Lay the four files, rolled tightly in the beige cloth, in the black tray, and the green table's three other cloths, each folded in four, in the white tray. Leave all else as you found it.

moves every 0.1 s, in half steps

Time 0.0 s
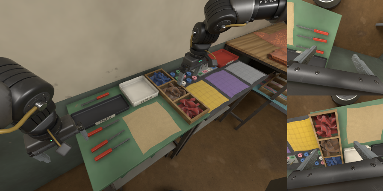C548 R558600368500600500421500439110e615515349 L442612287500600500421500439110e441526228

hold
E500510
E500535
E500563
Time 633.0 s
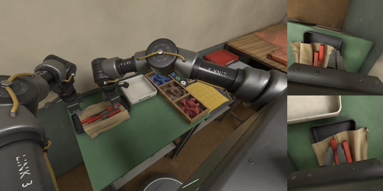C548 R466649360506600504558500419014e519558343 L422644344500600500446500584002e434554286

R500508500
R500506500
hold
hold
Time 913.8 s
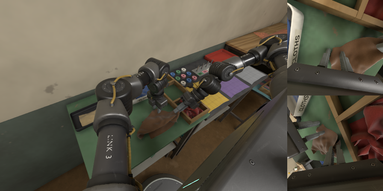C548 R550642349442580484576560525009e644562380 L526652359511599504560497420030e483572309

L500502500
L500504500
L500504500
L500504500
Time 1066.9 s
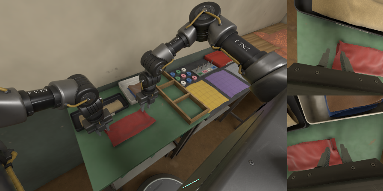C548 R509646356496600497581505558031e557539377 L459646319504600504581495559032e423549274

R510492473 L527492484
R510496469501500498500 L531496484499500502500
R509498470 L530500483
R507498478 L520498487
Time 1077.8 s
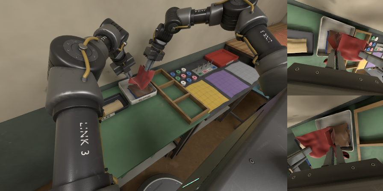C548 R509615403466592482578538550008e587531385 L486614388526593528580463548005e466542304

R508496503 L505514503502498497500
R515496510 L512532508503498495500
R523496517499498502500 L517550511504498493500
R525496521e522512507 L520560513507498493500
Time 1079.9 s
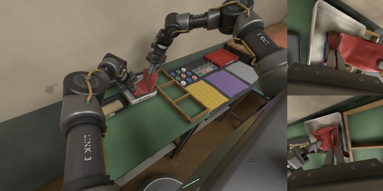C548 R515622406472595487580531552008e587535386 L492642392535586537574451545005e464564305

L498504499501500498500
R500500500 L499508497501500498510
L498506496500500500503
L495502497499500502510
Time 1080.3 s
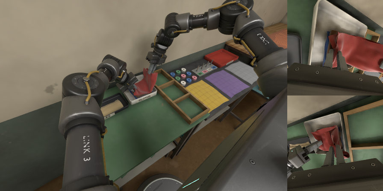C548 R515622407472595487580531552008e587535386 L492643391535586537574451545015e463565304

L495500497498500503500
L497500498497500505503
L498500499497500505500
L499500497497500505500
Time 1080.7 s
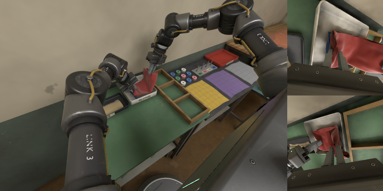C548 R515622407472595487580531552008e587535386 L491643391532588535576454546018e465564305

L498498496497498505500
L497498498
L495498497499500502500
L493498496499500502503
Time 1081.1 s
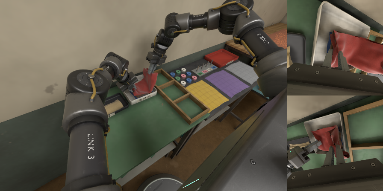C548 R515622407472595487580531552008e587535386 L490643390530589534577456547018e466563306

L490496494498500503500
L488496492
L485494490
L483492489
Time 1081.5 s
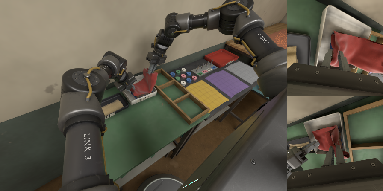C548 R515622407472595487580531552008e587535386 L488642389529590533577458548021e464562305

L484486488
L485482486
L485474486
L484466485
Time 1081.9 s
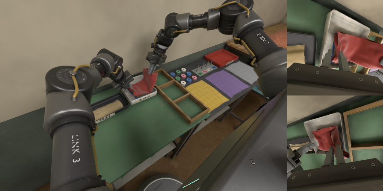C548 R515622407472595487580531552008e587535386 L484638386529590533577458548021e458558302

L480460480
L473458471
L466450464
L464446460499500497500
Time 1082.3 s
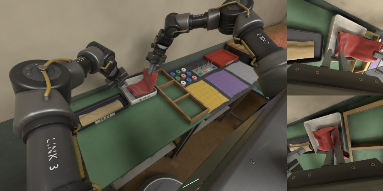C548 R515623407472595487580531552008e587535386 L478628380529590533577458548021e449552297

L468452465
L475466472501502498500
L488482485
L496494495
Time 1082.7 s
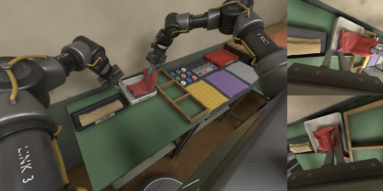C548 R515622406472595487580531552008e587535386 L474622375530589534577456547021e441546291

hold
L500500500
hold
R495500497 L496498495e494494494
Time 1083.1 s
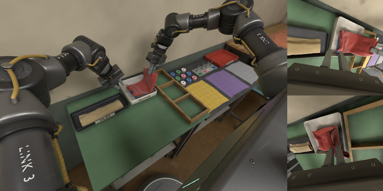C548 R515622407472595487580531552008e587535386 L474622375530589534577457547021e441546291

R488500492502500497500 L490498489501500498500e484492485
R481502485507500493500 L482496479503500495500
R471502479509500489500 L475496472504500493500
R466502476510500488500 L473496468504500493500
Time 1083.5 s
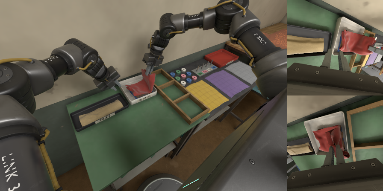C548 R510623403477597491582524553008e582534385 L470621371533588536575453546021e435546287

R466504478510500488500 L473496468504500493500
R471508482510500488500 L476496471503500495500
R475512484510500488500 L479496473503500495500
R476514485512500489500 L480496475503500495500
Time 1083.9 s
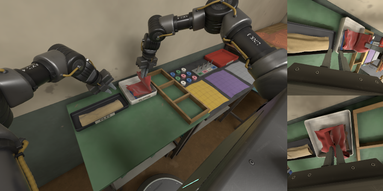C548 R504625400486599498583512554008e570533381 L465620365536585538573449545021e427547279

R476516485512500489500e451510483 L480498475503500495500
R475520484512498489500e450516482 L482498479
R478522486512498489500e451514480 L486500484502502497500
R481520488512500489500 L494500491
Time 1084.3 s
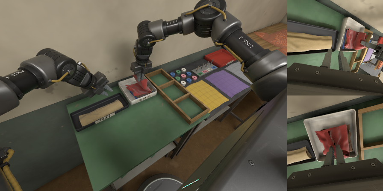C548 R499629397494600507583501555008e560535378 L461620361538583540572446543021e423548273

R483520489511500490500
R483520489511500490500
R485522490511502490500
R485520490508502491500
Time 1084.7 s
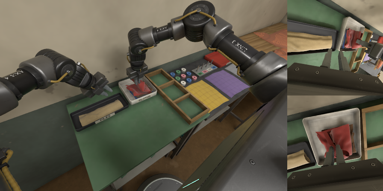C548 R496634395502599514584491554008e550538373 L461620361539583539572446543021e422548273

R487520491507500493500
R488520492507500493500e469524482
R491520492508500491500e469530482
R490516494507500493500
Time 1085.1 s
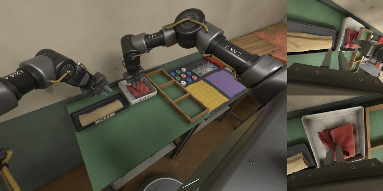C548 R493638393508598519583483554008e543543369 L461620361539583539572446543021e422548273

R490514494506500494500
R495508497
R499504497
hold
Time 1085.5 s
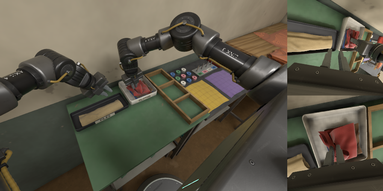C548 R492639392510597521582480553008e540545366 L461620361539583539572446543021e422548273

hold
hold
R498500499498500499500
R498502499498500499510
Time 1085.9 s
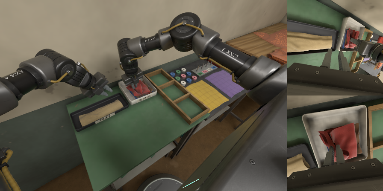C548 R492640392510597520582481553008e539545366 L461620361539583539572446543021e422548273

R497502498501500498508
R497502498501500498511
R498502496
R498502496500500500506
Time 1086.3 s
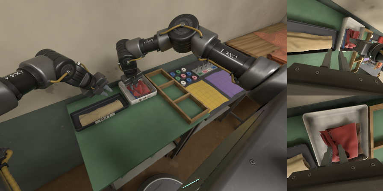C548 R491640392511597521582480553022e538546365 L461620361539583539572446543021e422548273

R497500498
R495500497
R494500494 L498498496
R491500492 L494498491
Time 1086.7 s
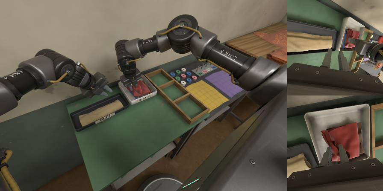C548 R490640391511597521582480553022e537546364 L461620360539583539572446543021e422548273

R486498489499500502500 L489498484
R485498486 L487498480
R485498486 L487496480499498502500
R487498487499500502500 L490496482
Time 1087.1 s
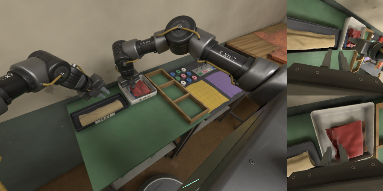C548 R487640388510597520582481553022e535547363 L458619356538584539572447544021e420547269

R492496490 L493498488
R497492493498500503500 L496500495
R498482496495500504500
R499472497494500506500
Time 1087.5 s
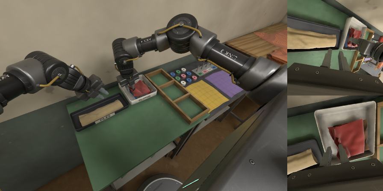C548 R486637387507598518583484554022e536545363 L458619355538584539572447544021e419547268

R504466500495500508500
R511460502492500509500
R524452511489500510500
R534450514488498511500
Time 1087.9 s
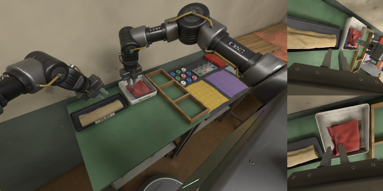C548 R489628388501599512584493555022e544539369 L457619355538584539572447544021e419547268

R535454515488500511500
R529466511490500508500
R515482507495500504500
hold
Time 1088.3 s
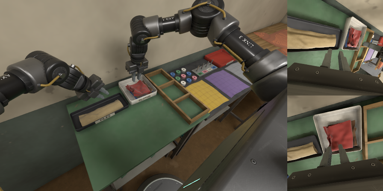C548 R494622390495600507584500555022e555534375 L458619355538584539572447544021e419547268

hold
hold
R512512496498500499500
R523526491497500498500
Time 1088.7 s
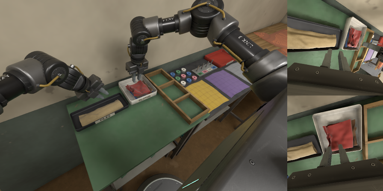C548 R495624389496600506584500555022e555534375 L458619355538584539572447544021e419547268

R531540484495500497500
R532546483495500497500
R523542486495500497500
R511534490
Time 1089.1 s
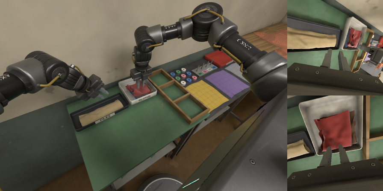C548 R501632387498600503584500555022e559540378 L458619355538584539572447544021e419547268

R501530491498500499500
R496528491498500499500
R495520492498500499500
R496512495
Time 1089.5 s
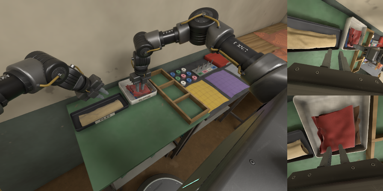C548 R500638385499600501584500555022e557544378 L458619355538584539572447544021e419547268

R498506496
hold
R500500500
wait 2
R498502499
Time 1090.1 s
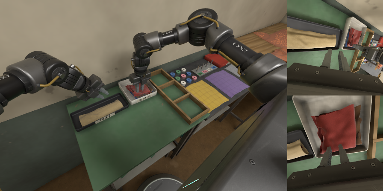C548 R500639385499600501584500555022e557544378 L458619355538584539572447544021e419547268

R498504499498500499500
R498508496
R498510496
R496510495
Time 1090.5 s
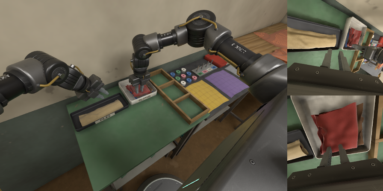C548 R499641384499600501584500555022e556545378 L458619355538584539572447544021e419547268

R495510497498500499500
R495510497
R498510496
R498510496
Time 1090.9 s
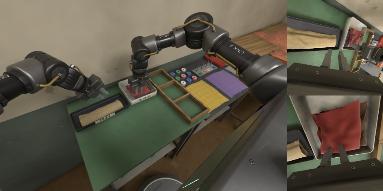C548 R498643383500600500584500555022e554547377 L458619355538584539572447544021e419547268

R498512499
R498512499
R498510499
R498510499
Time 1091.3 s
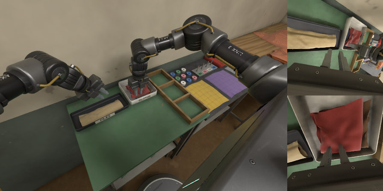C548 R498645383500600500584500555022e553549377 L458619355538584539572447544021e419547268

R498510499
R499508497
R501506498
hold
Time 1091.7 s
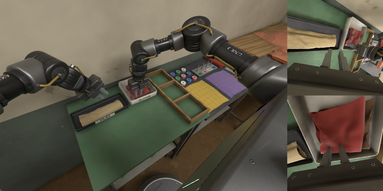C548 R498647383500600500584500555022e553550377 L458619355538584539572447544021e419547268

R500502500
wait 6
R500502500
R500504500
R501506498499498497500
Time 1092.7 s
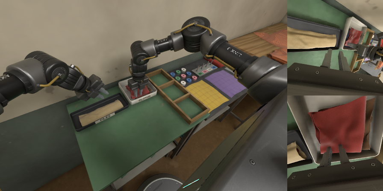C548 R498647383500600500584500555022e553551377 L458619355538584539572447544021e419547268

R501508498
hold
R500504500
hold
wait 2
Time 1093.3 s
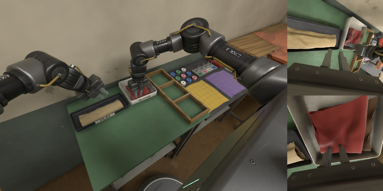C548 R498648383501600500583500556022e552551376 L458619355538584539572447544021e419547268

hold
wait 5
R500494500
R500486500502502501500
R500476500
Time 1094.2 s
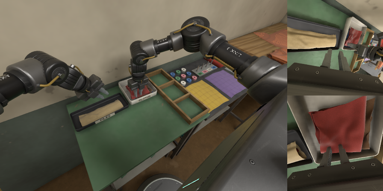C548 R498646383501600500584499555022e552550376 L458620355538584539572447544021e419547268

R500468500
R501460503501500503500e511468502
R504454509500500504500e520462506
R509446523499500509500
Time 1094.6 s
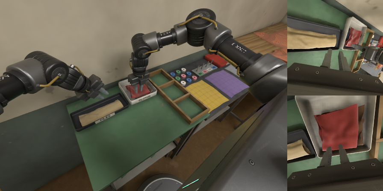C548 R498639384499600501584501555022e555544377 L458620355538584539572447544021e419547268

R512438534498500511500
R513436539500500512500
R514442537500500512500
R511454531499500509500
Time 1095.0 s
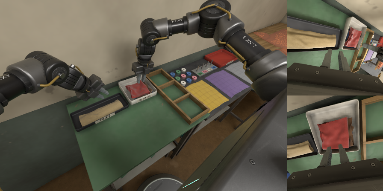C548 R501625392489599500583509555022e565537380 L458619355538584539572447544021e419547268

R508468521498500506500
R504484512
hold
hold
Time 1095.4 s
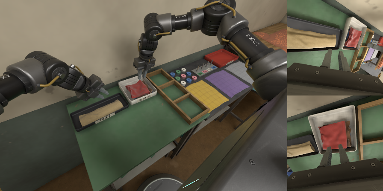C548 R502622394488599499583511555022e568535381 L458619355538584539572447544021e419547268

hold
R512490493500500500515 L495492485498500503515
R526478486501500498530 L490482467492500509531
R544462476504498498500 L483470442486498515500
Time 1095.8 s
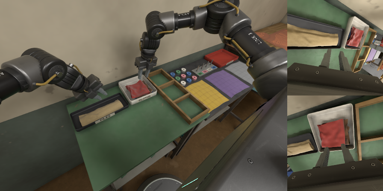C548 R505619392488599500583510555045e571533382 L456617351534587536574452546032e418545266

R558454466504496498530 L478464422481496519540
R564450463503496495500 L475460413479496522528
R563456464503496495511 L476464411479498522523e504434472
R559468467503496495500 L475474413480498520500
